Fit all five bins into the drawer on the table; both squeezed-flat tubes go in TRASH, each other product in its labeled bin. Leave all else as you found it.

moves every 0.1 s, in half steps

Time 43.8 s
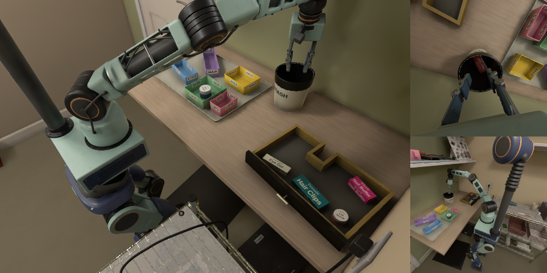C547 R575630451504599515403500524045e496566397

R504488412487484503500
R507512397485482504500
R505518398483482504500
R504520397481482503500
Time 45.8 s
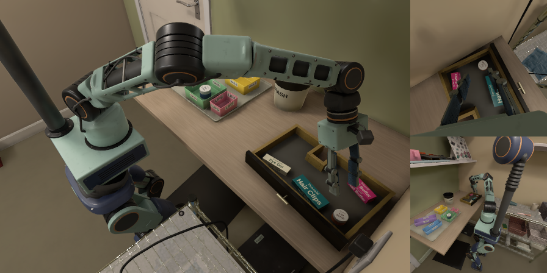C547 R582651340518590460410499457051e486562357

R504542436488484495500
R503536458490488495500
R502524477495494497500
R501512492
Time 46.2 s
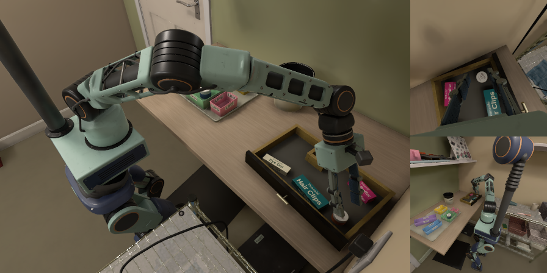C547 R582658332524587457413499450051e485563353

hold
hold
hold
R498506501
R500516500
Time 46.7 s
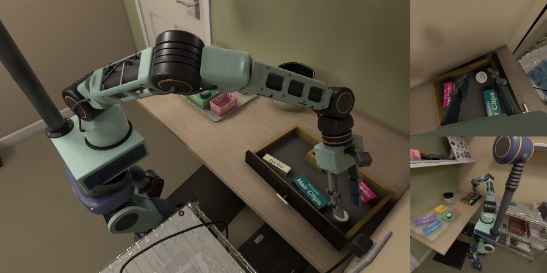C547 R582659332524587457413499451051e485564353

R500530500499500498500
R500538500
R500534500
R500528500
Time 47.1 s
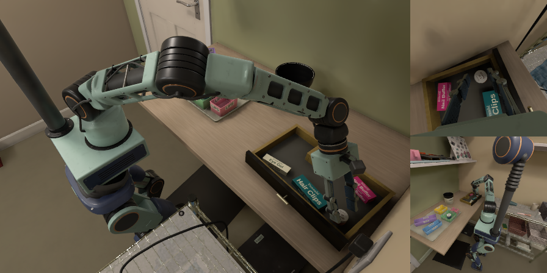C547 R582666332524586456413499451051e486566353

R500522500
R500516500
R500508500
hold
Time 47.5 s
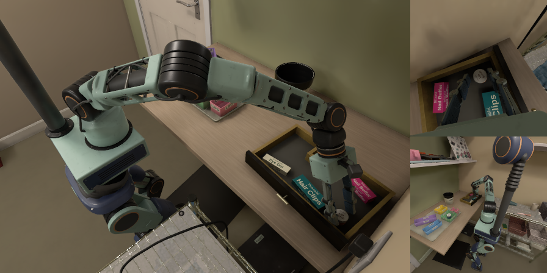C547 R582669332525586456413500451051e487568353

hold
R500500500500500500478
hold
hold
hold
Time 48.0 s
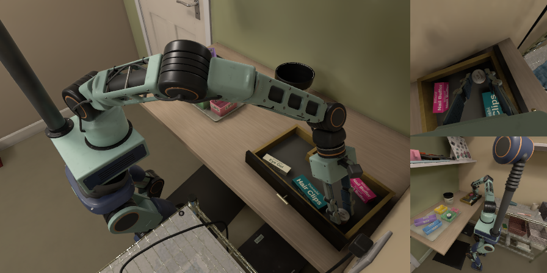C547 R582669332525586456413500451036e487568353

hold
hold
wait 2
R500490500
R500474500
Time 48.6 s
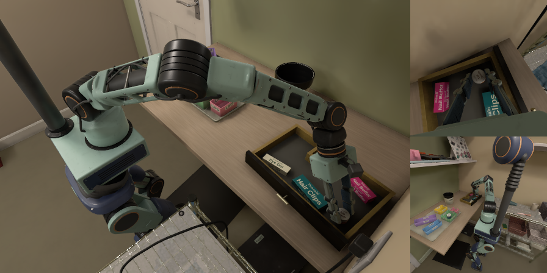C547 R582668332525586456413500451036e487568353

R500448500e485480492
R498428501e479470494
R491420511
R483422530501498502500
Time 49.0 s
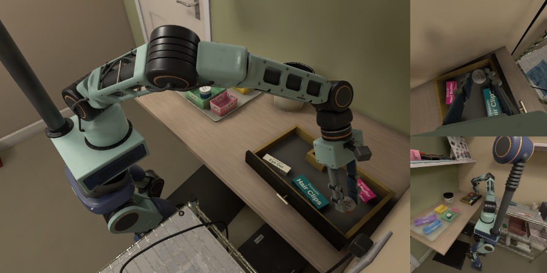C547 R581653334525586456413500450036e483561353

R467446557
R453478577500496500500
R449494591
R446498593501496502500
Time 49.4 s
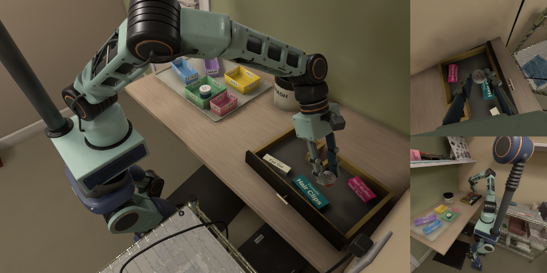C547 R571647351527586457415500448036e477549358

R447500592501496502500
R446500591501496502500e481468530
R446500593501496502500e483474530
R446500591501496502500e486476533
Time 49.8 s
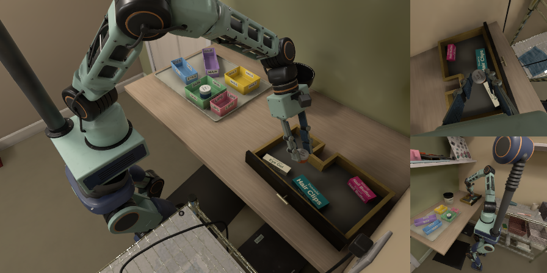C547 R559647371528586458417500445036e472541366

R444500592500496503500e487476534
R444498592500496503500e489480536
R447500592500496500500e490482537
R447500592500496500500e493484538
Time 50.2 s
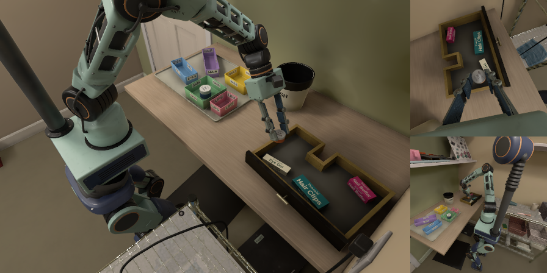C547 R546647391530586459419500442036e469537374

R446500593501496502500e494488536
R446500591501496502500e497490537
R446500591501494502500e498492538
R447498592e502496540
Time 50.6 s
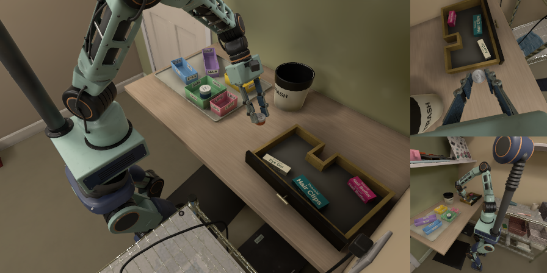C547 R536647408531586460421500439036e468534382

R444498592500496500500e504500541
R444500592500496500500
R446500591500494503500
R446500593500494503500
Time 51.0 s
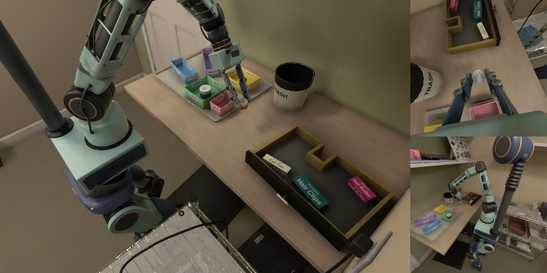C547 R522647431532586461423499436036e469534392

R446504591501496502500e515514548
R449512588500496500500e517518548
R455526577500496500500e521524550
R462538564501496502500e523528546
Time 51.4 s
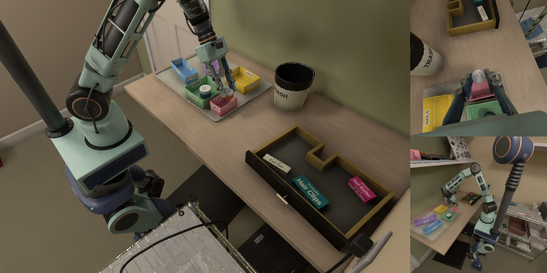C547 R511651449533586462425499434036e473538404

R476534539e519522531
R488524520502498499500e513514518
R496512508
hold
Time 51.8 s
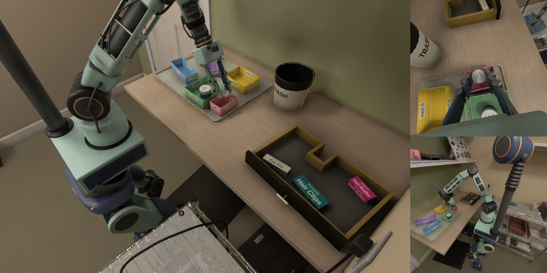C547 R509655453534586462426500433036e476542409

hold
R499508498500500503500
R499522498
R500538500
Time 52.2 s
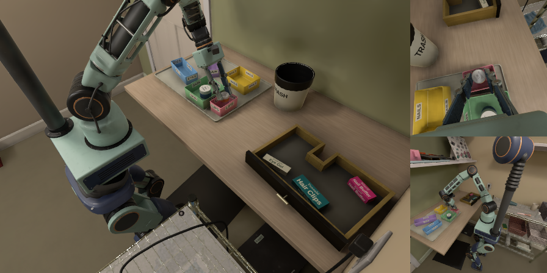C547 R509658453533587462426499433036e477543410

R500546500
R500542500
R500532500
R500522500
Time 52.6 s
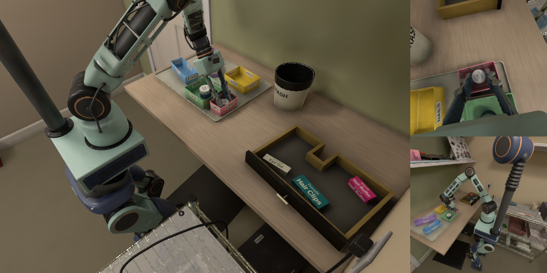C547 R509667453533587462426499433036e481548413

R500516500501498502510
R500510500501500502505
R500504500500500500500
R500500500
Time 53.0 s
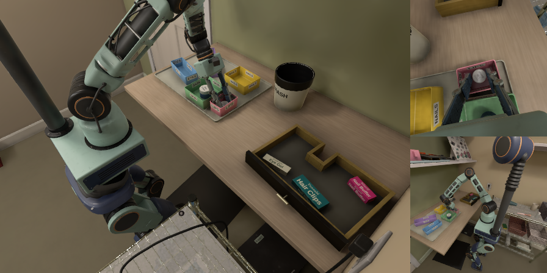C547 R509669453533587463426499432041e481549413

hold
hold
hold
R500488500
R500472500
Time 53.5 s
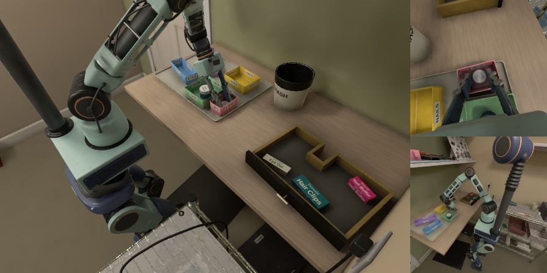C547 R509667453533587463426499432041e481548413

R500450500e483476480
R503434497500500500505e475468471
R513430478500494500500e467456458
R525436455500484500511e459450443
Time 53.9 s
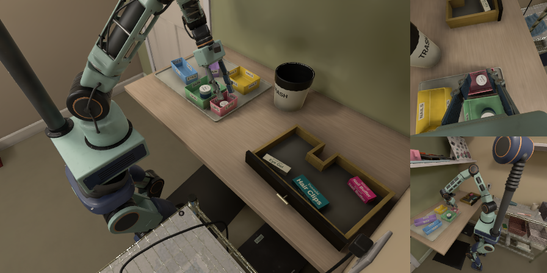C547 R510655451534587464428499431046e475541407

R538462431500476500500e459456430
R548490417500472500511e463466429
R553502411500468500500e464470430
R553502408499468498511e461474433
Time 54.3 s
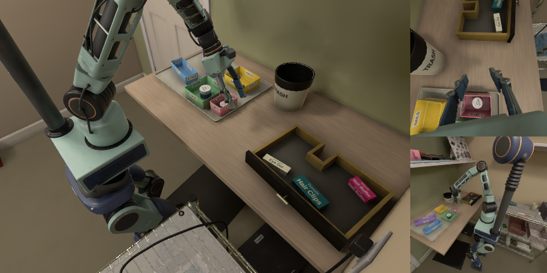C547 R521650432541587473446499416064e467532391

R551502409499468498500e460480437
R551502409500468500512e461482441
R551502409500468500500e465486443
R551502409499468498511e469494445
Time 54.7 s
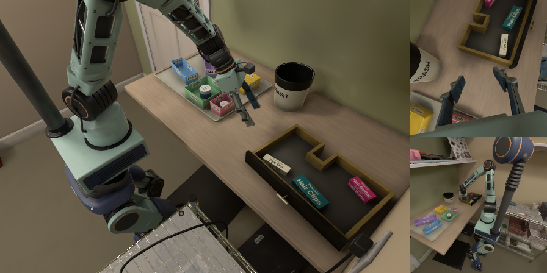C547 R533651412547587484469499405082e459529378

R551502409499468498500e473500444
R551502409500470500511
R551504409500470500500
R551504409500468500512
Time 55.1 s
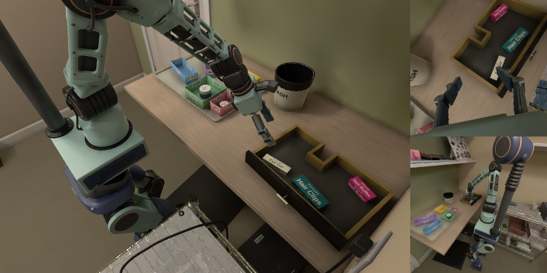C547 R544652392549587496492500400098e454530364

R551502409499468498500e493536409
R551502409499468498512
R550502408500468500500
R550504408500468500511
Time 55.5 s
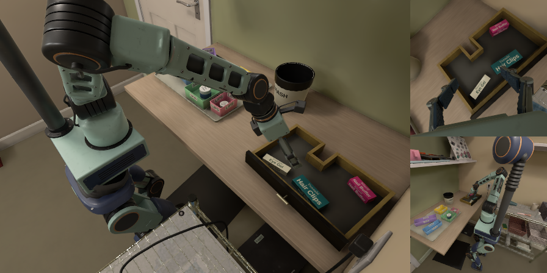C547 R555652372548587508516500401116e453542341

R551508409499466498500
R551516412499466498505
R543528424500468497500
R533540440500472497500
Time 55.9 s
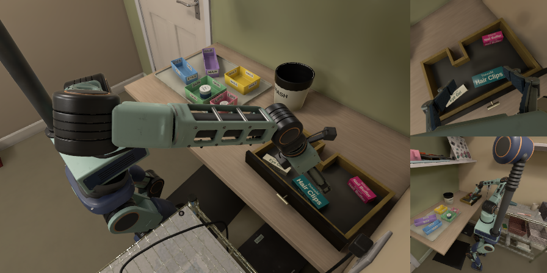C547 R565656356546587519537501407124e452565320

R521536463499482498500
R513524481499490498500
R505510493
hold
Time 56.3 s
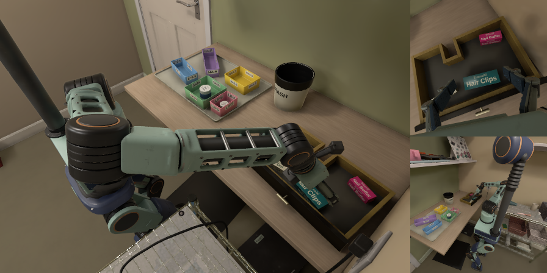C547 R568661351544587523546501411124e454575316

R500500500498500501500
R500500500
hold
hold
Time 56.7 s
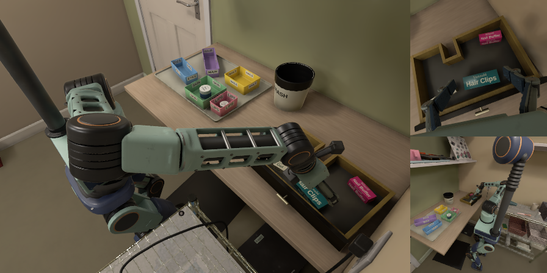C547 R568661351544587523546500411124e455575316

R498508501499500498500
R500516500500500497500
R500528500
R499538498
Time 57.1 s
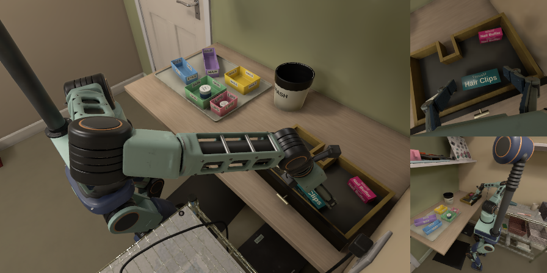C547 R568665351545587523546500411124e455577316

R500536500
R500528500
R498524501
R500518500
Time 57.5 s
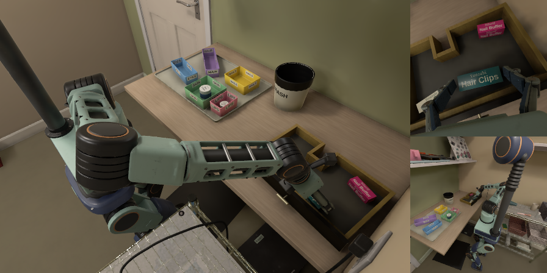C547 R568672351545586523546500411124e456580315

R500508500
hold
R500500500500500500483
hold
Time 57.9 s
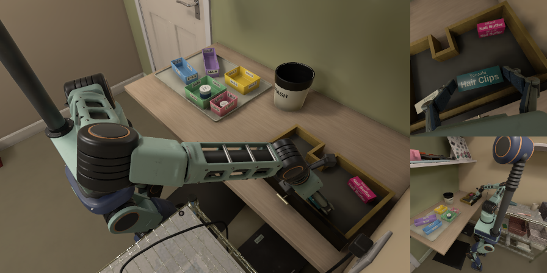C547 R568673351545586523546500411122e456580315

hold
hold
hold
hold
R500500500500500500497
R500500500500500500497
R500500500500500500497
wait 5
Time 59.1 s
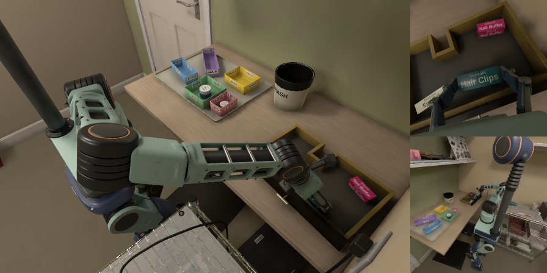C547 R568673351545586523546500411110e456580315

R500488500
R500472500
R500446500
R498426504
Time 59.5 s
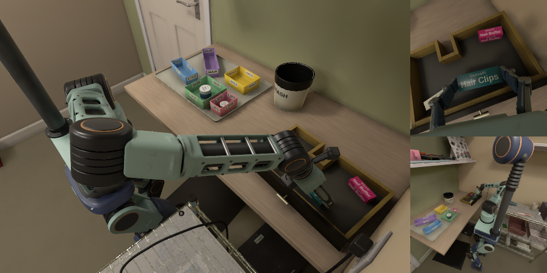C547 R568664351545586523546500411110e455577316

R493420516
R486424536500502500500
R476448568500504500500
R468478593500506500500e497440534
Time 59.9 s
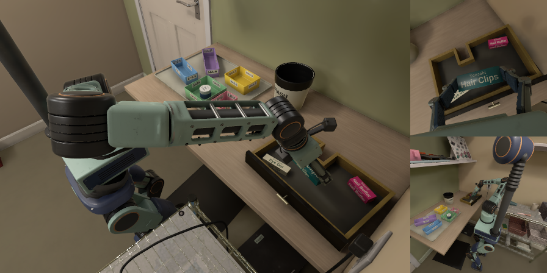C547 R564651359545586522544500410110e451565320

R463496602500506500500e505442540
R461500602500504500500
R461500602500504500500
R462500603501506502500
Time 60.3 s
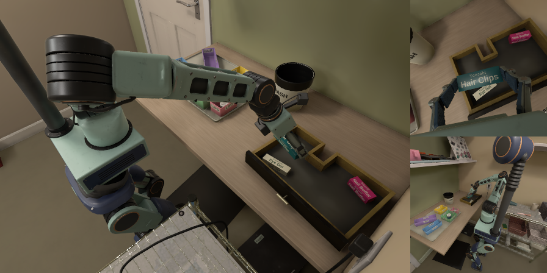C547 R555651384547586519540499408110e453551331

R463498602501506502500
R462500603501506502500
R460500605500504500500
R462498603500504500500
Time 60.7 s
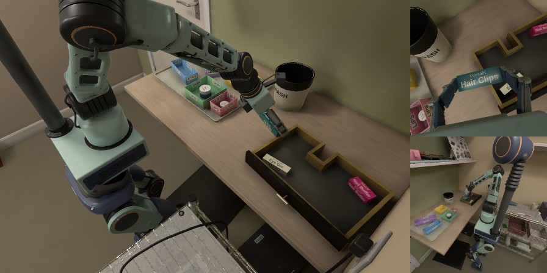C547 R546651406547586517536499407110e456538350

R462498603501506502500e512466585
R462500603501506502500e514476578
R461500602501506502500e514482572
R462500603500506500500e516490565
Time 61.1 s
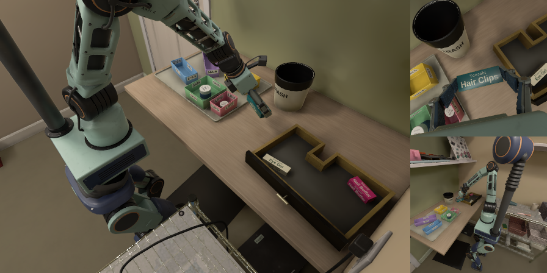C547 R538650429548587515532499405110e459531368

R462500603500506500500e521498558
R462500601501506502500e525502555
R461498602501506502500e528506555
R462500603e529512556
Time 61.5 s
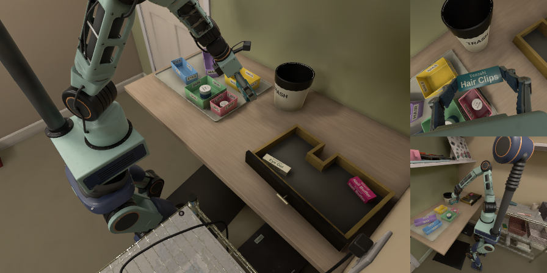C547 R529650451548587513527499404110e464531381

R462500603500504500500e531518558
R462498603502506499500e532520562
R461500602503506500500e530524566
R461500602501506502500e527526572
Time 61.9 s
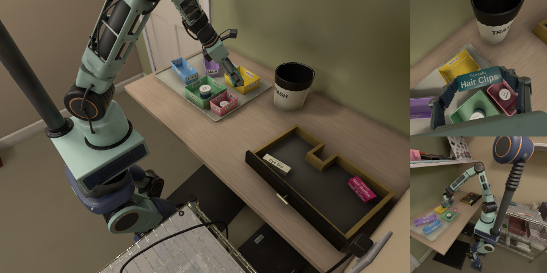C547 R520650474549587511523500403110e471536395

R461500602500504500500e524530574
R461498602500504500500
R462498603502506499500
R462500603503506500500
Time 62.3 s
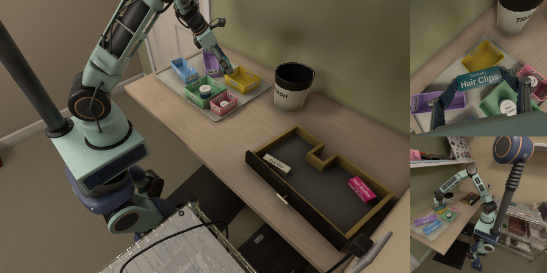C547 R512650496549587508518499402110e475542413

R461500602501504502500
R462500601500504500500e500544584
R461504602502504499500e496550588
R464510599502506499500
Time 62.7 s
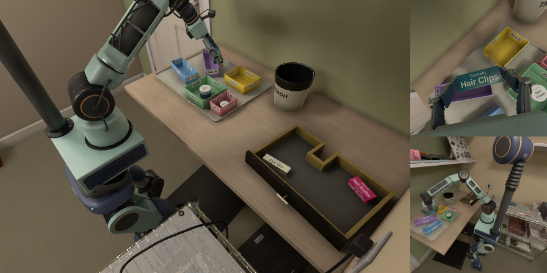C547 R503651519549587506514499401110e475552432

R469522587502506499500
R473536570502504499500
R482534547
R491524526
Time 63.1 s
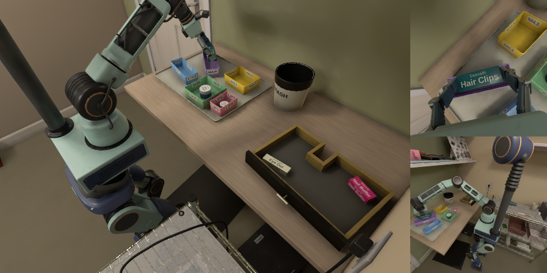C547 R498657532550587504511499401110e472563447

R498512510503500500500
hold
hold
R499500498500500500500
hold
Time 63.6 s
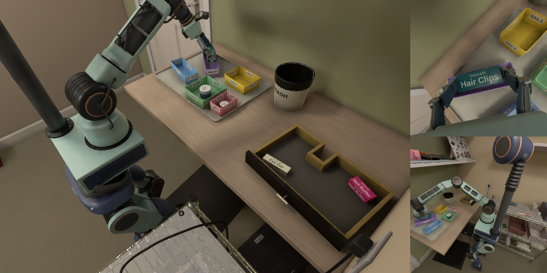C547 R498658533550587505511500401110e471564448

R500510500
R502520499
R501536502498502501500
R500548500
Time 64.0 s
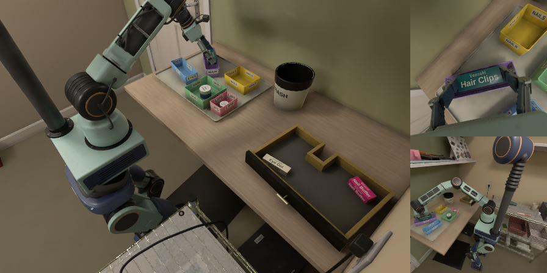C547 R498663533549587504510499401110e472566449

R500544500
R500532500
R500522500
R500518500500500500505
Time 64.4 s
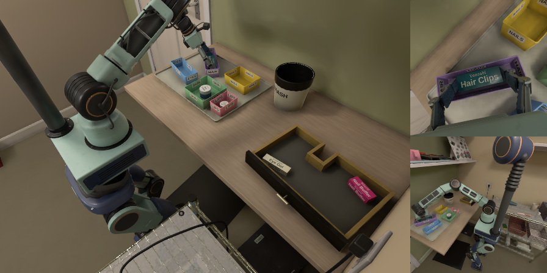C547 R498671533549587504510499400110e472570451

hold
hold
R500500500
hold
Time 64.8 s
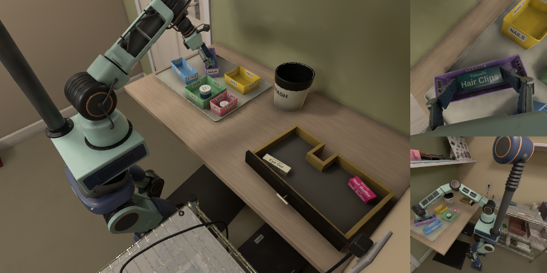C547 R498672533549587504510499400115e472571452

hold
hold
R500486500
R500470500
R500448500
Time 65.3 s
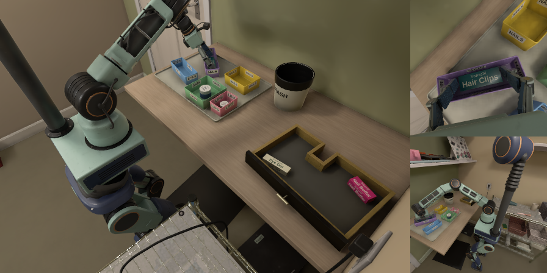C547 R498669533549587504510499400115e472569451

R502430496e500468479
R513422476500498500500
R529432451500498497497
R541460428500498497500
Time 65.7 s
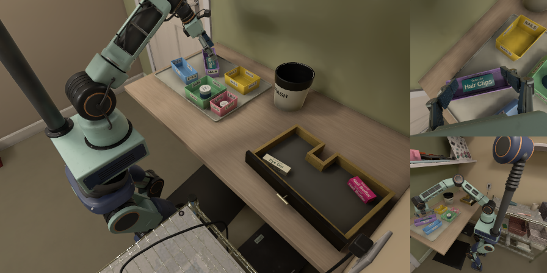C547 R501654527550586505511499401115e473559443

R550486413499496498496
R556498405
R556500402500498500500e519466418
R555500404500496500500e515470419
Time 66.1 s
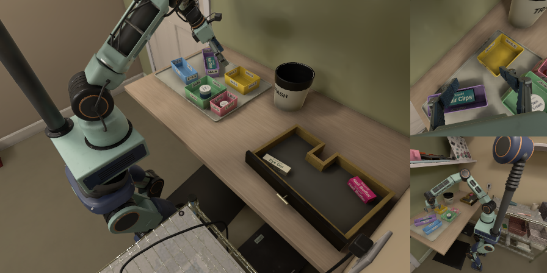C547 R512652508551586507513500401111e477550425

R557500404499496498496e506470421
R554498407499496498500e500472426
R556498405499498498500e497474426
R555498404499498498500e494476429
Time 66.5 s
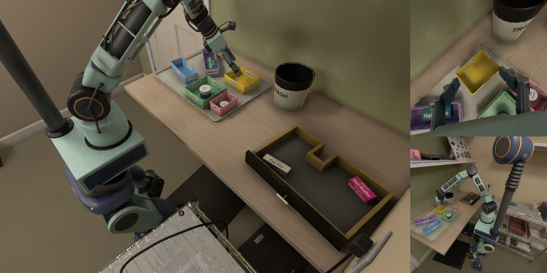C547 R525651487551585508517499401107e477543408

R554500407499496498496
R556500405499496498500
R556500402
R553498405502496499500
